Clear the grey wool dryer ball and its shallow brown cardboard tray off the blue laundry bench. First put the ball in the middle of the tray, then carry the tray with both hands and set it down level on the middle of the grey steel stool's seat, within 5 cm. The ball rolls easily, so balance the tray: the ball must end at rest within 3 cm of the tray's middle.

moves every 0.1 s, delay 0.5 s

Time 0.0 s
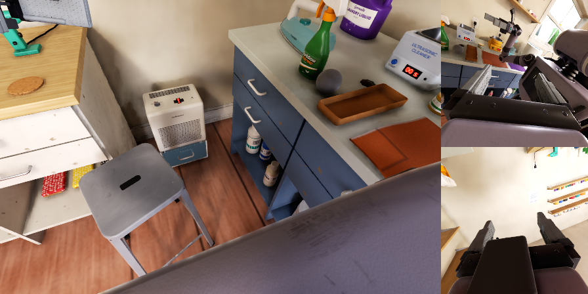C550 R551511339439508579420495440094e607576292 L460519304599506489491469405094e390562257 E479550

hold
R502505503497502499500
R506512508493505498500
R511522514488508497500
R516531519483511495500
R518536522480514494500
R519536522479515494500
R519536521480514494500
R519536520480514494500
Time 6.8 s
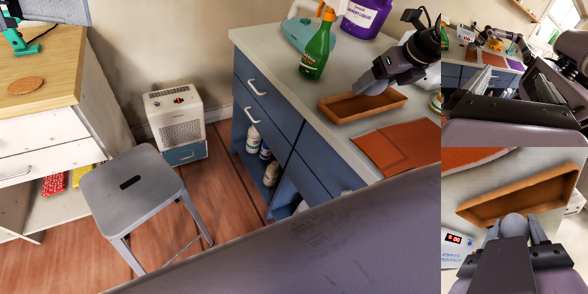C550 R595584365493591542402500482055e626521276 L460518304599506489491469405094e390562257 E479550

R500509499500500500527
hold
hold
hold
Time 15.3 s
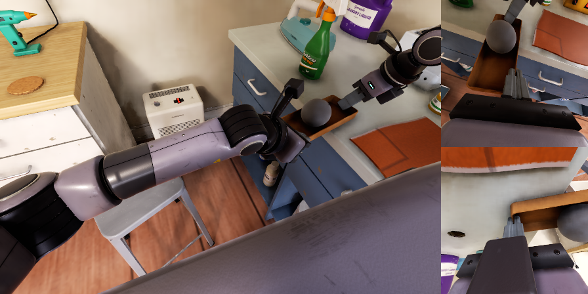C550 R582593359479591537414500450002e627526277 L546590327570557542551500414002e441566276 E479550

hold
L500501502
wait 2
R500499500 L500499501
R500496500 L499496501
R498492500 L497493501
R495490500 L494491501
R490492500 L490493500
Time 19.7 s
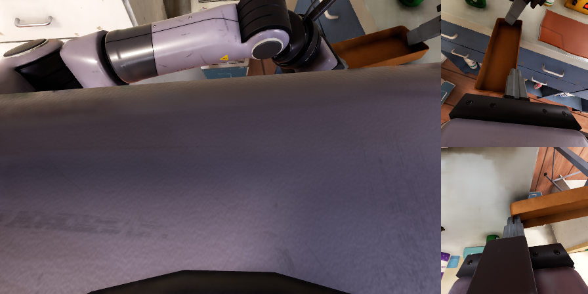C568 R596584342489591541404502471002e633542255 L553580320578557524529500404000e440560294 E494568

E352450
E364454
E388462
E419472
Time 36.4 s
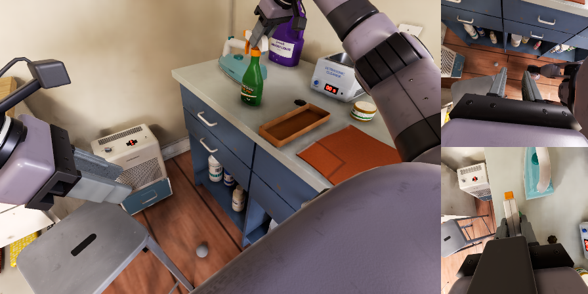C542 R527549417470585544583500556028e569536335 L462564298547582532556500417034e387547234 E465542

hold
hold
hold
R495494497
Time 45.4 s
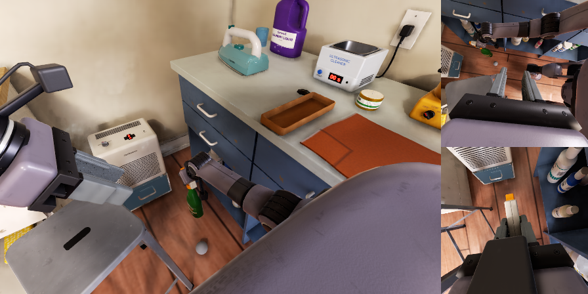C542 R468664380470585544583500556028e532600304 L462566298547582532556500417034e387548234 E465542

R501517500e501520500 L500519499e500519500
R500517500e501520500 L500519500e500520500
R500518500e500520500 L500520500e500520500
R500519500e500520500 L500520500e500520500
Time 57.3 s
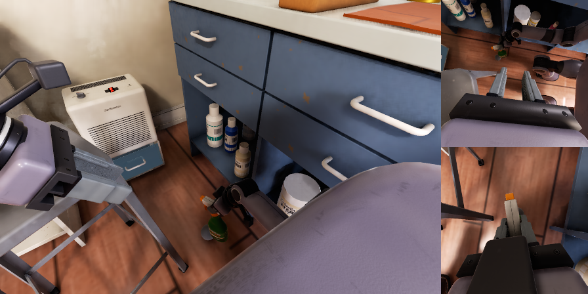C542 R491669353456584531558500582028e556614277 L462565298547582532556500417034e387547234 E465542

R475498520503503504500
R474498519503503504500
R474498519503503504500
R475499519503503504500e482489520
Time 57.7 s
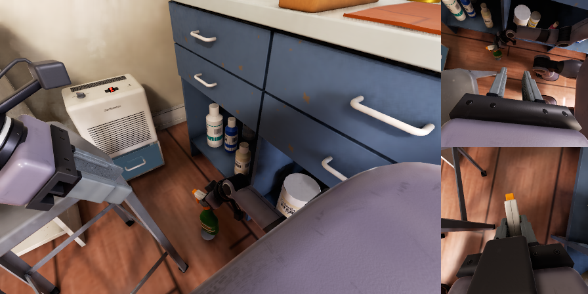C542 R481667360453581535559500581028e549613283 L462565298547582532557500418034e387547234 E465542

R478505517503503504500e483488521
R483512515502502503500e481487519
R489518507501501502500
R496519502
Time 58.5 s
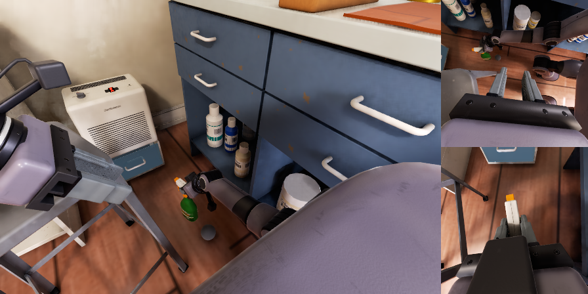C542 R463672375448573544565500576028e531604298 L462564298547582532557500418034e387547234 E465542

R500503500
hold
hold
hold
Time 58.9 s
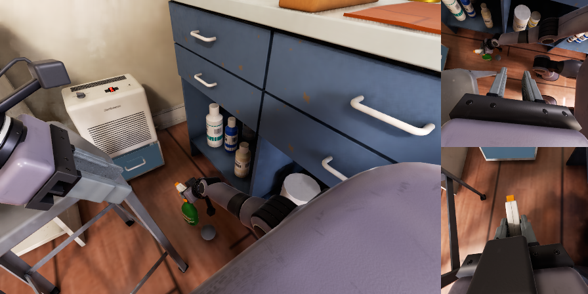C542 R463679375448573544565500576028e527599302 L462564298547582532557500418034e387547234 E465542

R504502498
R508504496499500499500
R512506493498500497500
R512505492498500497500
R515506489497500497500
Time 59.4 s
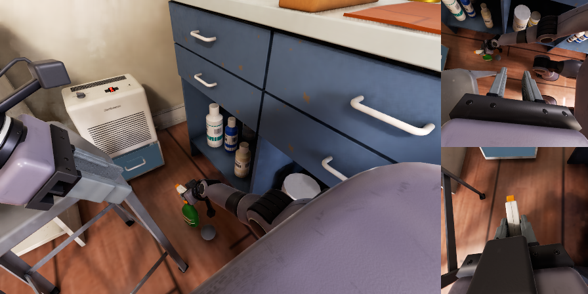C542 R463681375448573544565500576028e525598303 L462564298547582532556500417034e387547234 E465542

R517504488497500497500
R519502487498500497500
R520500487498500497500
R520499487497500496500
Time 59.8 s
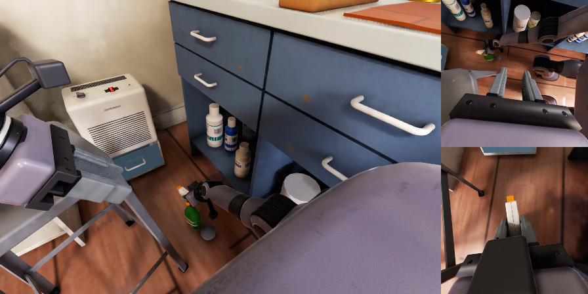C542 R466683373450576542565500576028e529602300 L462564298547582532556500417034e387547235 E465542

R519499487497500497500
R517500487498500498500
R517500488499500498500
R516499489499500498500
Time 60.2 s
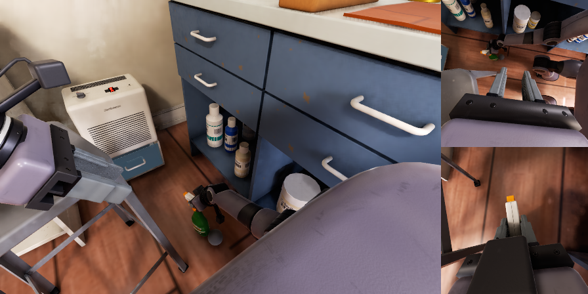C542 R474685367454580539565500576028e538608293 L462564298547582532556500417034e387547234 E465542

R514499490499500498500
R510499493
R507499495
hold
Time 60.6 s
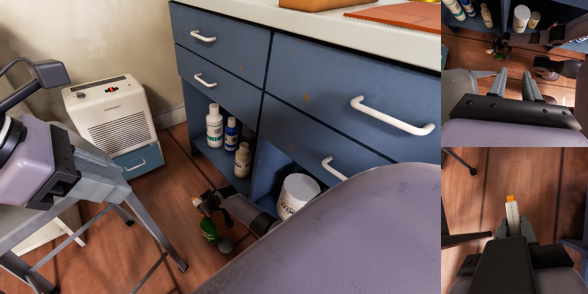C542 R481685361458583536565500576028e545611287 L462564298547582532556500417034e387547234 E465542

hold
hold
hold
hold
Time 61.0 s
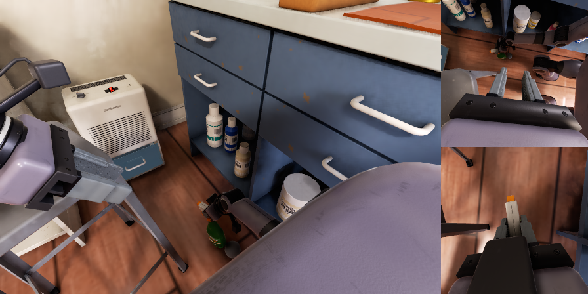C542 R487685357460585535565500576028e549613283 L462564298547582532556500417034e387547234 E465542

R500498500499496500500
R501497500499492499500
R503498500499493499500
R505499497
R509499494
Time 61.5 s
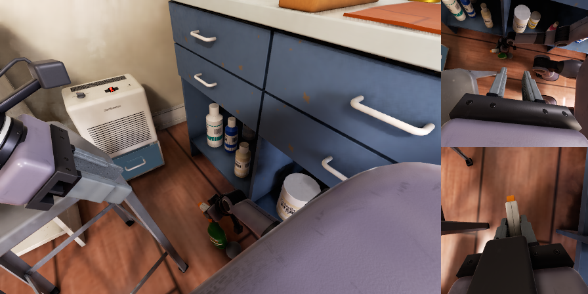C542 R487685357459584535565500576028e549613283 L462564298547582532556500417034e387547234 E465542

R512499492
R515498491
R517498489
R519499488
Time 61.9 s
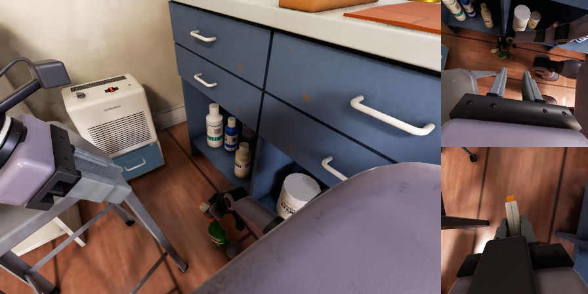C542 R488685357457585530558501581028e552612286 L462564298547582532556500417034e387547234 E465542

R519499487
R520499487
R521499486
R520499487
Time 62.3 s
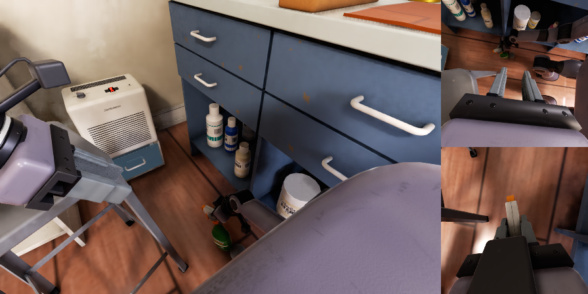C542 R493685353457585530558500581028e558613281 L462564298547582532556500417034e387547234 E465542

R518498489
R515499490
R513499491
R510499494
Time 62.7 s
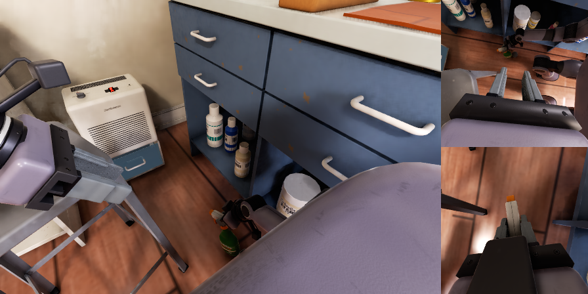C542 R502685347457585530558501581028e566613275 L462564298547582532556500417034e387547234 E465542

R506498497
R503499498
hold
hold
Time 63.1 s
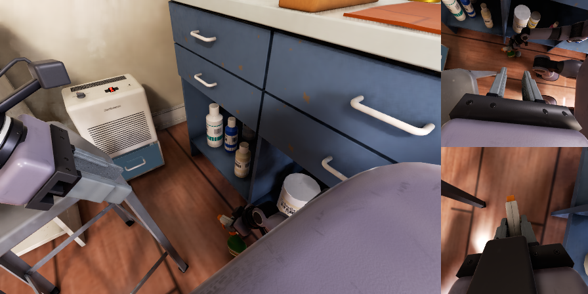C542 R509685342457585530558501581028e573612271 L462564298547582532556500417034e387547234 E465542

Re496501496
Re490504491
Re487505489
hold
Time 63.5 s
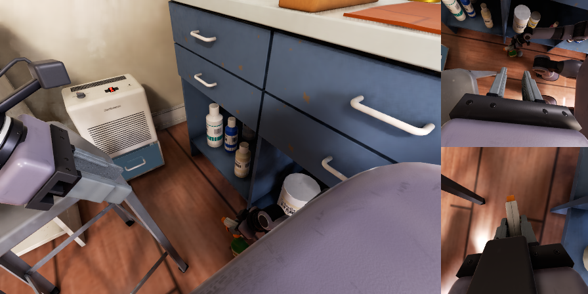C542 R511685341457585530558501581028e574612270 L462564298547582532556500417034e387547234 E465542

hold
hold
R503499498501500500500
R505499496
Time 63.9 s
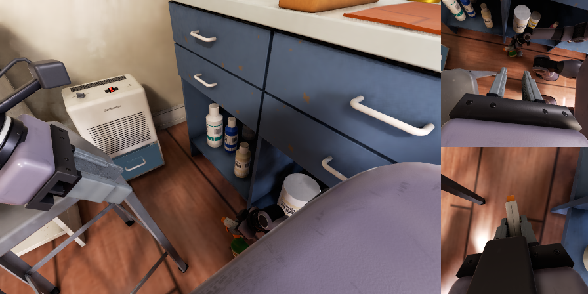C542 R511685341457585530558501581028e570613267 L462564298547582532556500417034e387547234 E465542

R509499494
R513498492500500499500
R517499490
R518499488
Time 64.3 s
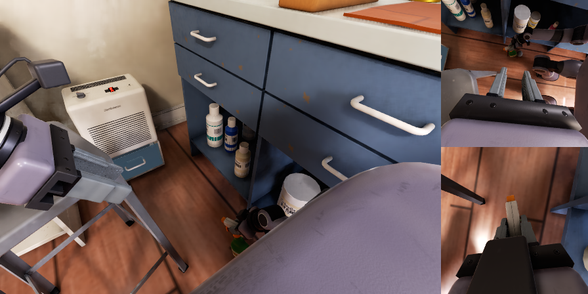C542 R511685341457585530558501581028e570613266 L462564298547582532557500417034e387547234 E465542

R519499487e513495486
R520498487
R520499487
R519499488
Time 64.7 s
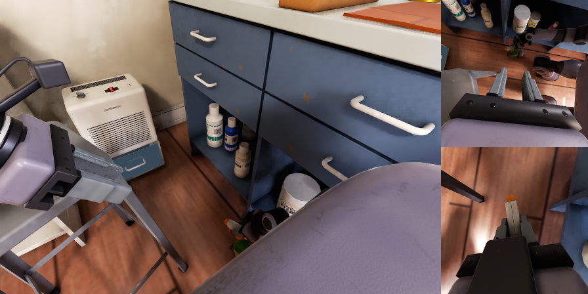C542 R516685337457585531558500581028e575612262 L462564298547582532556500417034e387547235 E465542

R517499488
R514498490
R511499493
R507499496
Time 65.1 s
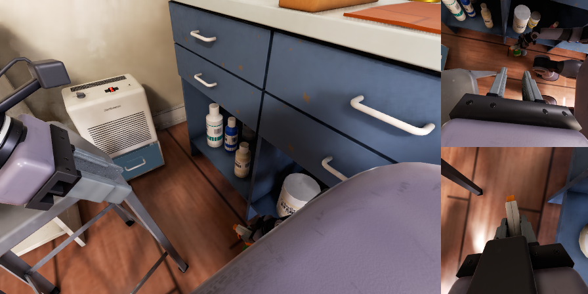C542 R524685332457585531558500581028e581609257 L462564298547582532556500417034e387547234 E465542

hold
hold
hold
R496498503
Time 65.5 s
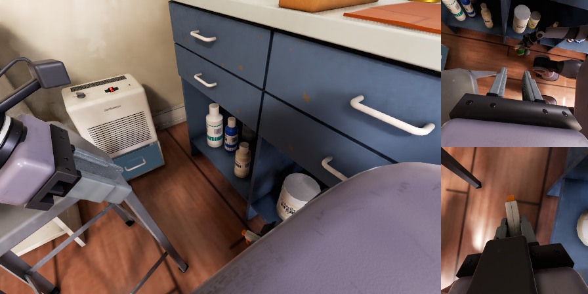C542 R530685327457585531558500581028e586606254 L462564298547582532556500417034e387547235 E465542

R490497507500501500500
R483496511501502501500
R479495514501502501500
R473494518501502501500
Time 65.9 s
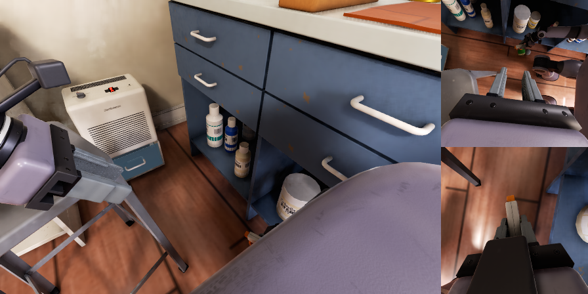C542 R532685327457585531558500581028e586606253 L462564298547582532556500417034e387547234 E465542

R468493522501503501500
R466491525501504502500
R465489526501504502500e466510515
R464487527501505502500
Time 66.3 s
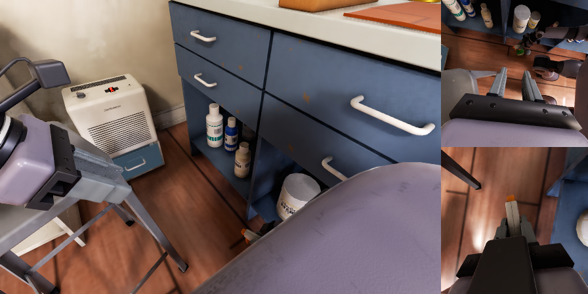C542 R526684330457584533560499580028e581609256 L462564298547582532556500417034e387547234 E465542

R466485527501506502500
R467482528502506502500
R468482528503505502500
R467480529503506503500e474499521
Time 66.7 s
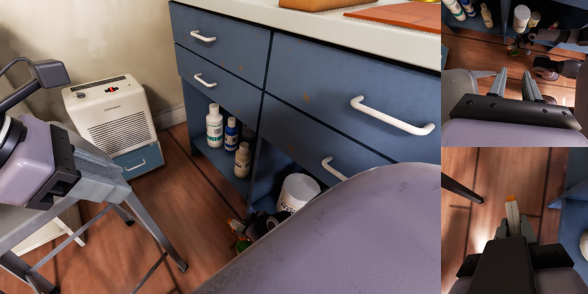C542 R513682340457583536563500577028e568614262 L462564298547582532557500417034e387547234 E465542

R469479528503506503500e478497523
R470479528502506502500e481495525
R470479528502506502500e480493527
R470479527503506503500e479491525
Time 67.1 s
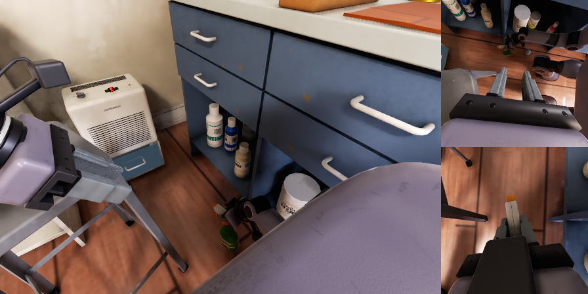C542 R498676352458581541570499572028e554615270 L462564298547582532557500417034e387547234 E465542

R471480525503506503500e481490525
R476483521502505502500e486490524
R481486518501504501500e489490521
R486489514501503501500
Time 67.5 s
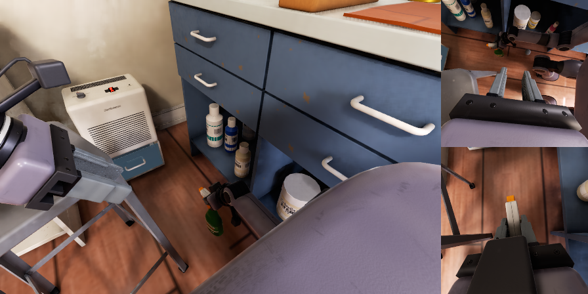C542 R484667365460578548576499565028e545613281 L462564298547582532557500417034e387547234 E465542

R490491510
R495495504
R498497501
hold
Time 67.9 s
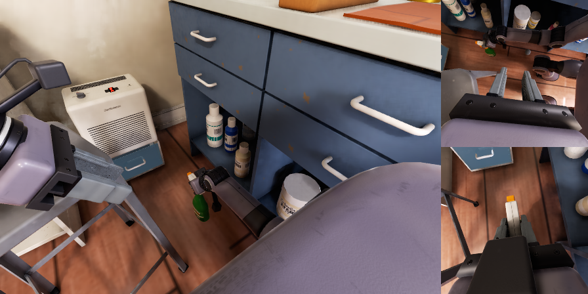C542 R473660375461575554581500559028e538609291 L462564298547582532556500417034e387547234 E465542

hold
R500498500501500501500
R500496500 L500498500
R501493499e501495499 L500494500e500494500
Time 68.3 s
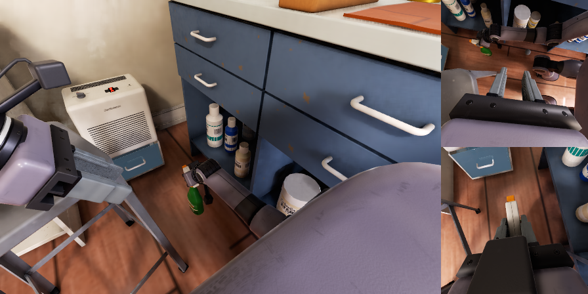C542 R469658379462575555582500557028e535607294 L462564298547582532557500417034e387547234 E465542

R501489500e500489500 L500489500e500489500
R500485500e500485500 L500486500e500486500
R500481500e500483500 L500484499e500483500
R500477500e500480500 L500480499e500480500
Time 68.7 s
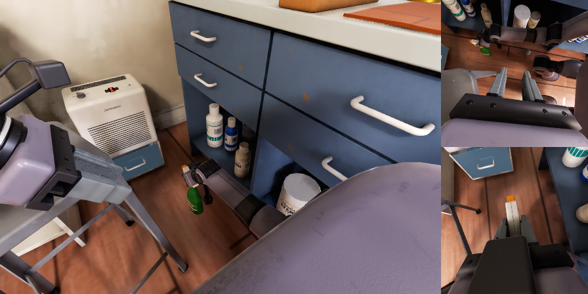C542 R469658379461574555582500557028e536607293 L462564298547582532557500417034e387547234 E465542

R500475500e500479500 L500476500e500477500
R500472500e501479500 L500473500e501475501
R500472500e501479500 L501474500e501476501
R500476500e501479500 L500478500e500479500
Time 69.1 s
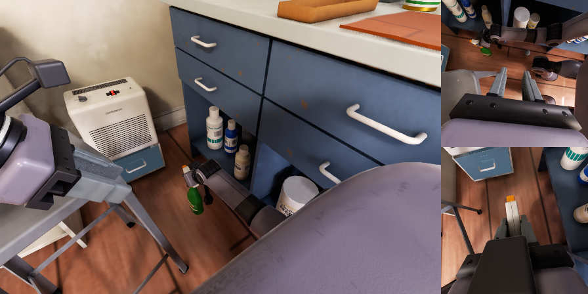C542 R469658379462574555582500557028e536607293 L462564298547582532556500417034e387547234 E465542

R500478499e500480500 L500478500e500479500
R500478500e500479500 L500479500e500479500
R500478500e500479500 L500479500e500479500
R500477500e500479500 L500479500e500479500
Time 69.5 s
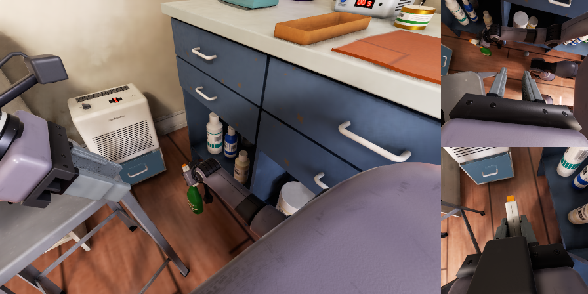C542 R469656379462574555582500557028e536607293 L462563298547582532556500417034e387546235 E465542

R500476499e500479500 L500478499e500479500
R500476500e500479500 L500477499e500478500
R500478500e500479500 L500479500e500479500
R500479500e500479500 L500480500e500479500
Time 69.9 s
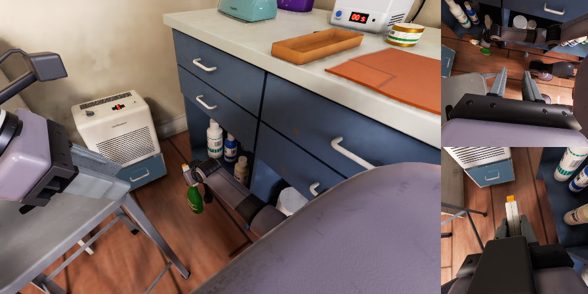C542 R469656379462574555582500557028e536607293 L462563298547582532556500417034e387546235 E465542

R500477499e500479500 L500479500e500479500
R500477499e500479500 L500479500e500479500
R500477500e500479500 L500479499e500479500
R500477500e500479500 L500478499e500478500
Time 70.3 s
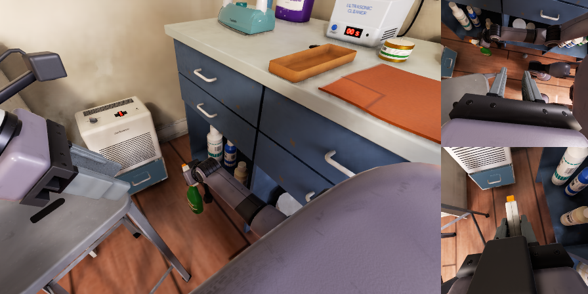C542 R469656379462574555582500557028e536607293 L462562298547582532557500418034e387546235 E465542

R500477500e500479500 L500479500e500478500
R500478500e500479500 L500479500e500479500
R500478500e500479500 L500479500e500479500
R500476500e500479500 L500478499e500479500
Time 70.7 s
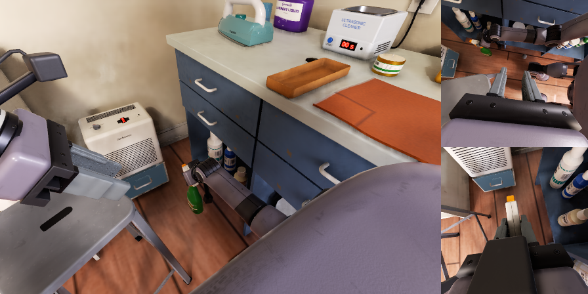C542 R469656379462574555582500557028e536607293 L462563298547582532556500417034e387546235 E465542

R501477499e500480500 L500479499e500479500
R501477499e501480500 L500479500e500479500
R500478500e500479500 L501479500e500479500
R500478500e500479500 L501479500e500479500
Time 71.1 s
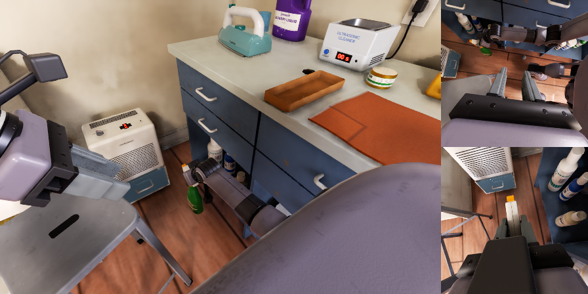C542 R469656379462574555582500557028e536607293 L462563298547582532557500417034e387546235 E465542

R500477500e500479500 L500479500e500479500
R500477500e500479500 L500479500e500479500
R500477500e500479500 L500479499e500479500
R500479499e500479500 L500480499e500480500
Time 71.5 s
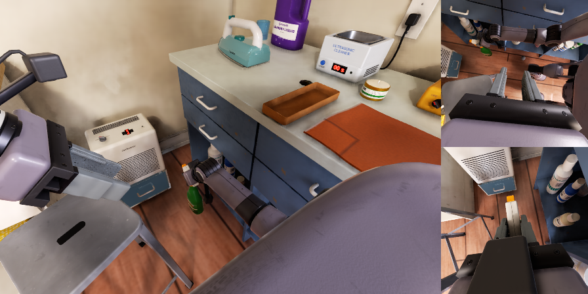C542 R469656379462574555582500557028e536607293 L462563298547582532557500418034e387546235 E465542

R500483499e500479500 L500484500e499482499
R500487500e499483500 L500488500e500486499
R500491500e499490501 L500493499e500492499
L500496499
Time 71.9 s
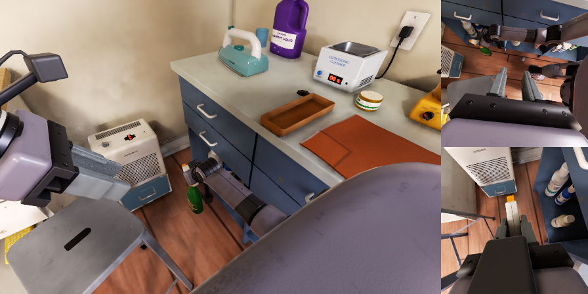C542 R469656379462574555582500557028e536607293 L462563298547582532556500417034e387546235 E465542

hold
hold
hold
R500491500
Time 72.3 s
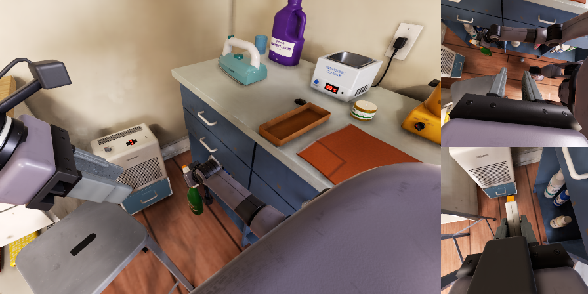C542 R469658379462574555582500557028e536607293 L462565298547582532556500417034e387547234 E465542

R500484501
R499476502
R498470503
R498461503
